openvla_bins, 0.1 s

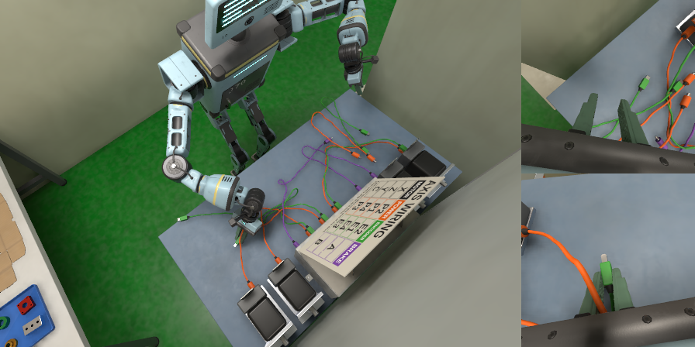R -84 263 1161, -30 79 53, -81 -50 30, 14. L 449 -381 1291, 47 47 75, -25 88 -40, 31. Base. Camera 1198, -7 -43 -90

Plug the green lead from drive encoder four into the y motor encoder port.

120 137 123 134 120 105 1 128 128 128 128 128 128 72 128 128 128
